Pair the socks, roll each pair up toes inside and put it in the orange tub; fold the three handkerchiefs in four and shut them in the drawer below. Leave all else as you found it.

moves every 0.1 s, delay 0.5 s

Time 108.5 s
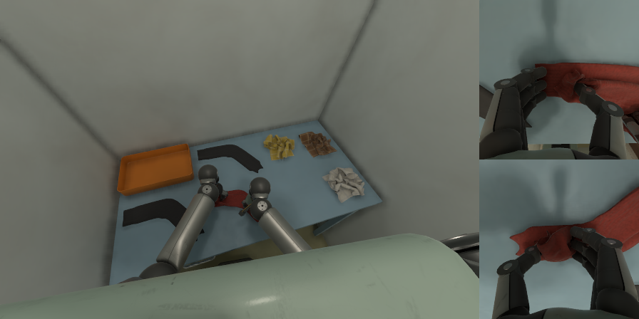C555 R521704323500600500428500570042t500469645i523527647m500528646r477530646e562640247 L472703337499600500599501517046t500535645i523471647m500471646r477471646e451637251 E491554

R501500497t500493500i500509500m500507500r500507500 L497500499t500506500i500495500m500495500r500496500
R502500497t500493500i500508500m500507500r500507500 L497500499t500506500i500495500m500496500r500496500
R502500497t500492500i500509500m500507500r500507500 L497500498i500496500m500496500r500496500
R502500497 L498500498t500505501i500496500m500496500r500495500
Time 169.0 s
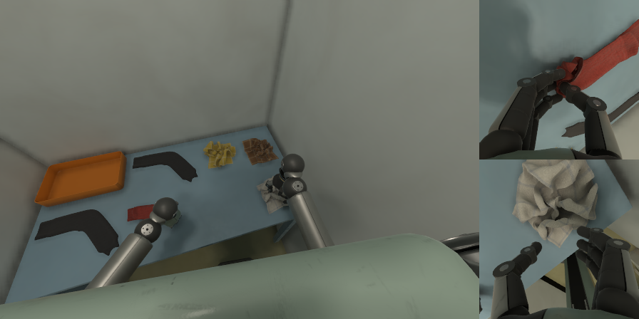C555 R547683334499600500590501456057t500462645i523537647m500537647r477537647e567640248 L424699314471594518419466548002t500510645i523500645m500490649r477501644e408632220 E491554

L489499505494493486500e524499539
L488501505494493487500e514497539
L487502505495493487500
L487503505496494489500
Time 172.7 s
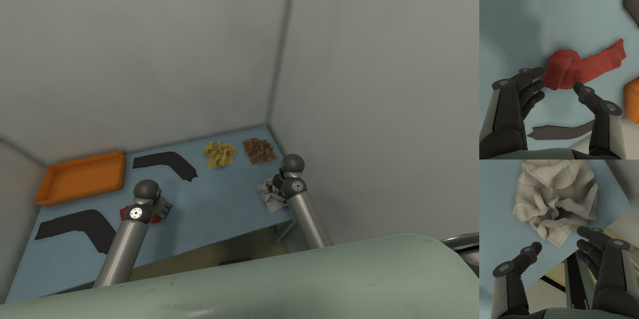C555 R546683334499600500590501456057t500462645i523537647m500537647r477537647e566640248 L412691319473596507407472525047t500533645i523468647m500468647r477468647e419636225 E491554

L488499503500502500500
L485499505500502500500
L485500505500502500500
L486500505500503500500
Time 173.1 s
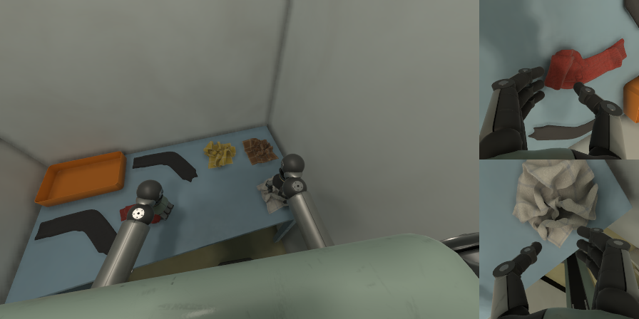C555 R546683334499600500590501456057t500462645i523537647m500537647r477537647e566640248 L413691319473596507407472525048t500533645i523468647m500468647r477468647e419636225 E491554

L487500504500503500500
L489501503500503500500
L491502502500503500500
L493502502501503500500
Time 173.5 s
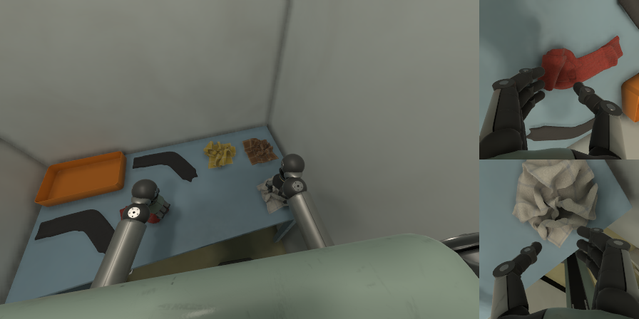C555 R547683334499600500590501456057t500462645i523537647m500537647r477537647e567640248 L408692321473596508408472527046t500533645i523469647m500469647r477469647e420637225 E491554

L495503501
L498506500500501500500
L500509500
L501512500
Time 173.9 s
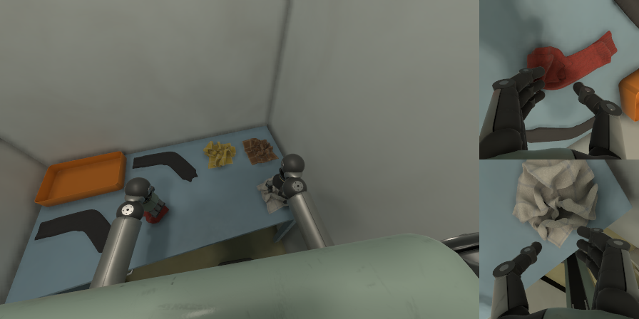C555 R547683334499600500590501456057t500462645i523537647m500537647r477537647e567640248 L402692323474596509409472531046t500533645i523469647m500469647r477469647e422637227 E491554

L504509498500501500500
L508504496500503500500
L512501495501503500500
L514501494501503500500
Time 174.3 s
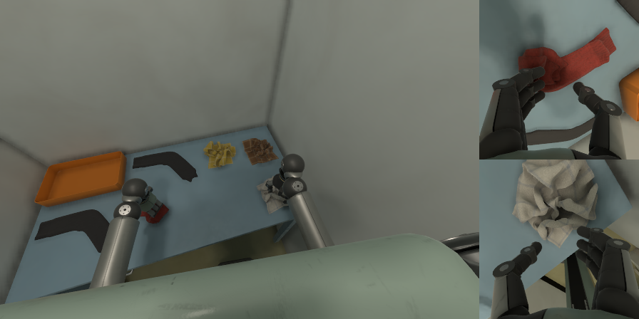C555 R547683334499600500590501456057t500462645i523537647m500537647r477537647e567640248 L399694324474596510410472534046t500533645i523469647m500469647r477469647e422637227 E491554

L514501494500503500500
L513500495500503500500
L513500495500503500500
L513500495500503500500
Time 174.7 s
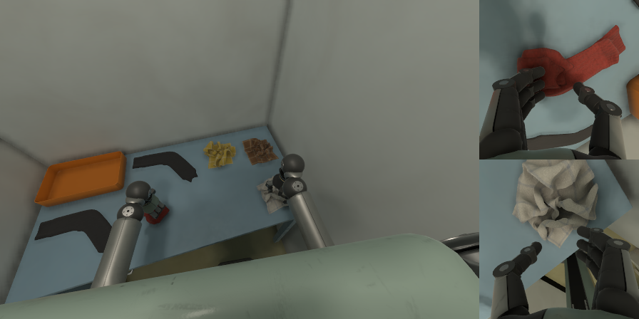C555 R547683334499600500590501456057t500462645i523537647m500537647r477537647e567640248 L401698323475596510411473536046t500533645i523469647m500469647r477469647e422637227 E491554

L513500495500503500500
L513500495500503500500
L512500496500503500500
L510500496500502500500
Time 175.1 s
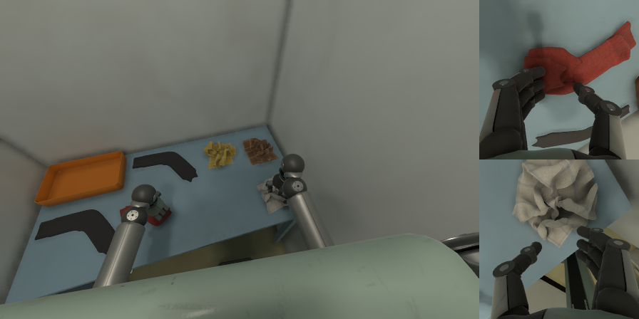C555 R547683334499600500590501456057t500462645i523537647m500537647r477537647e567640248 L407699321475596512413472540046t500533645i523469647m500469647r477469647e421637224 E491554

L507500496500502500500
L505500497
hold
hold
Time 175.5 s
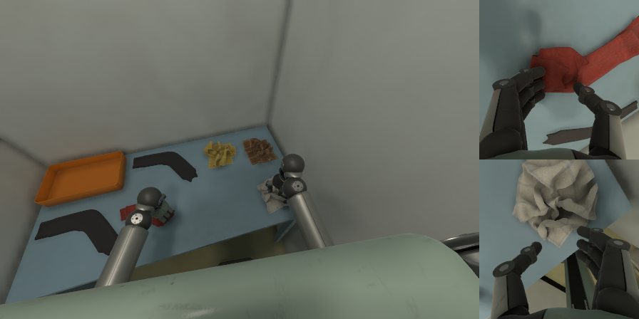C555 R547683334499600500590501456057t500462645i523537647m500537647r477537647e567640248 L413699320476596513415472544046t500533645i523469647m500469647r477469647e420637222 E491554

hold
hold
hold
hold
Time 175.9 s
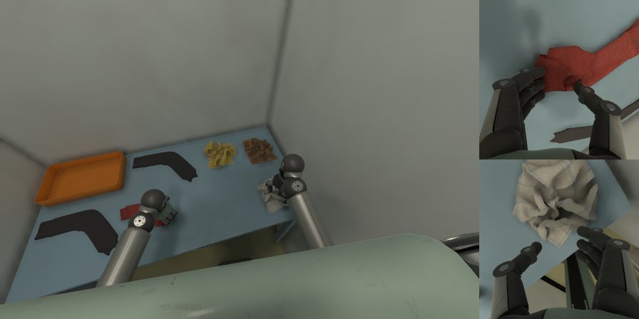C555 R546683334499600500590501456057t500462645i523537647m500537647r477537647e566640248 L416700318476596514416472547046t500533645i523469647m500469647r477469647e420636220 E491554

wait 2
L499492500499499498500t500499500i500501500m500501500r500501500
L497486500498497497500t500495499i500503499m500503499r500503499
L493485501497495496500t500498500i500502500m500502500r500502500
L488488503497494494500t500495500i500505500m500505500r500505500
L481493504497492493500t500495500i500505500m500505500r500505500
L475498505497490493500t500498500i500501500m500501500r500501500
L470501506497490493500t500493498i500503499m500503499r500503499
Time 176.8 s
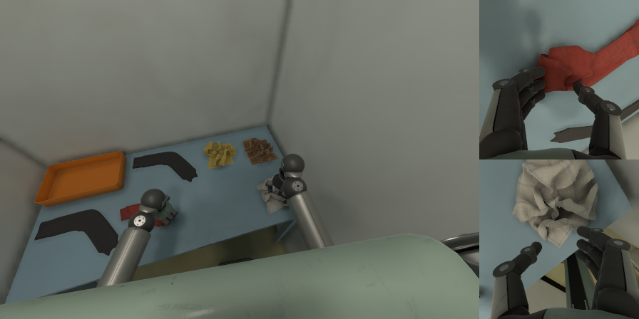C555 R547683334499600500590501456057t500462645i523537647m500537647r477537647e567640248 L416699318476596513416473547046t500533645i523469647m500469647r477469647e422637221 E491554

L468502505497490493500t500498500i500502500m500502500r500502500
L471504504498490493500t500498500i500501500m500501500r500501500
L476507503498490493500t500495499i500503500m500503500r500503500
L483512502498492493500t500500501i500502500m500502500r500502500
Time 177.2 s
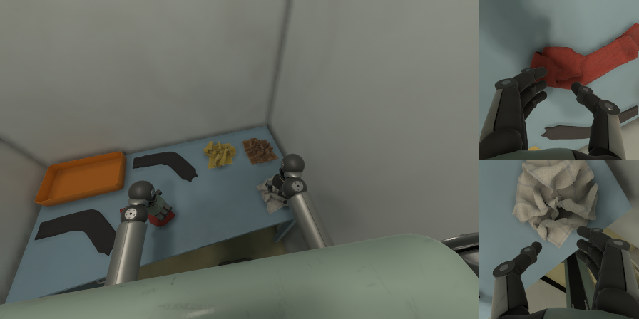C555 R546683334499600500590501456057t500462645i523537647m500537647r477537647e566640248 L410694320485599507409483539037t500528645i523473647m500473647r477473647e432639226 E491554

L489516500499494494500t500496499
L495515499500496496500t500502500
L499510499500499499500t500502500
L501505499
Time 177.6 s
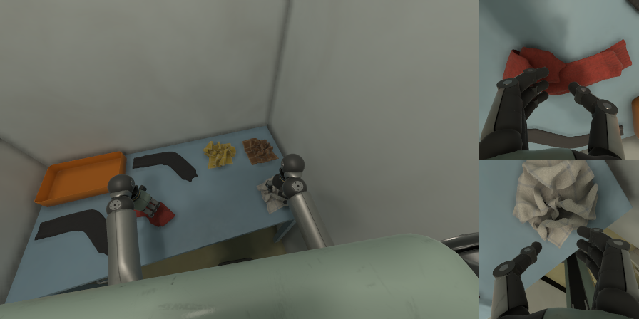C555 R547683334499600500590501456057t500462645i523537647m500537647r477537647e566640248 L399694322494600502404494527032t500525644i523475646m500475646r477475646e437639239 E491554

L501501499
hold
hold
hold
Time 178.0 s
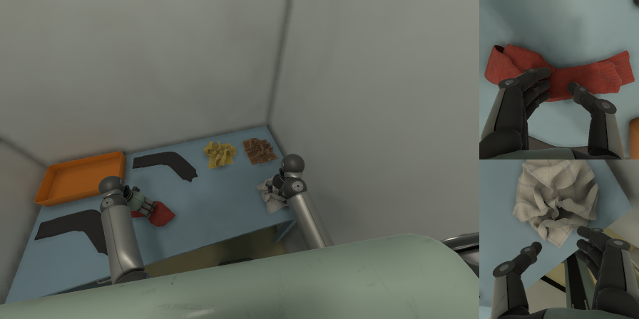C555 R547683334499600500590501456057t500462645i523537647m500537647r477537647e567640247 L392701323505600499401505516028t500523644i523477646m500477646r477477646e437638246 E491554

L500500499
L500501499
hold
L501501499
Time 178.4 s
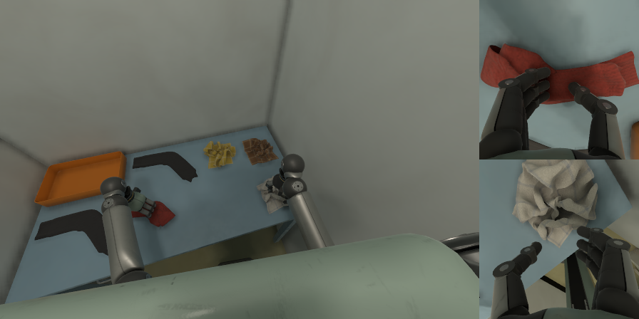C555 R547683334499600500590501456057t500462645i523537647m500537647r477537647e567640248 L392703323505600499401505516029t500524644i523477646m500477646r477477646e437638246 E491554

hold
hold
L500501499
Lt500501501
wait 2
L501501499t500504501i500497500m500496500r500497500
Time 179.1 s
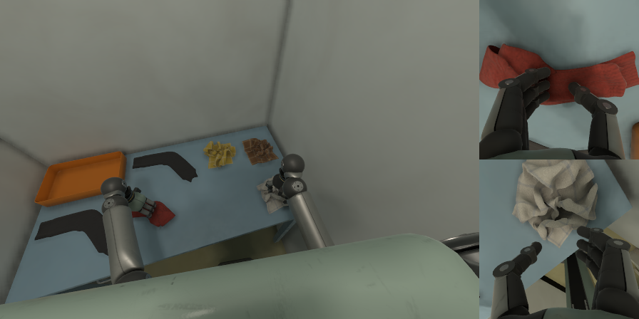C555 R546683334499600500590501456057t500462645i523537647m500537647r477537647e566640248 L392703323505600499401505516029t500524644i523477646m500477646r477477646e437638246 E491554

L502501499t500505501
L503501498500501500500t500506501i500496500m500495500r500497500
L504500498t500508500i500496500m500495500r500496500
L504501498m500498500r500497500
L503501498t500509500i500496500m500496500r500495500
L503500498500501500500m500498500r500497500
L503501498t500510500i500495500m500495500r500495500
L503501498t500508501m500497500
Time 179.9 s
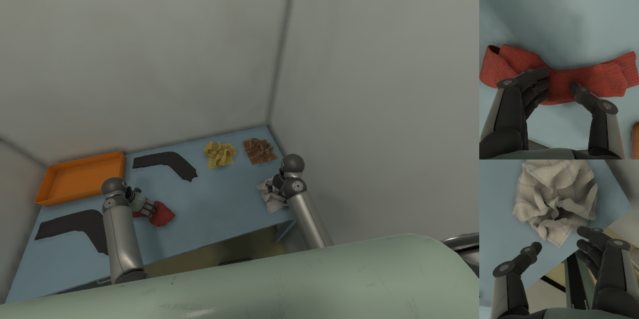C555 R546684334499600500590501456057t500462645i523537647m500537647r477537647e566640248 L393703323504600499401505516033t500525645i523475646m500475646r477475646e437638246 E491554

L503500498t500510500i500495500m500494500r500494500
L503501498500501500500r500496500
L503501499t500509500i500495500m500494500r500494500
L503500499
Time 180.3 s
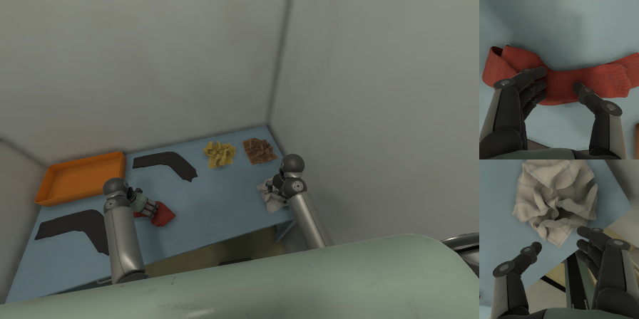C555 R546683334499600500590501456057t500462645i523537647m500537647r477537647e566640248 L394703323504600499402504517043t500532645i523471647m500471646r477472646e437639245 E491554

L503501498t500509500i500494500m500493500r500494500
L504501498500501500500
L504501498t500508500i500494500m500493500r500495500
L503500498m500494500r500496500
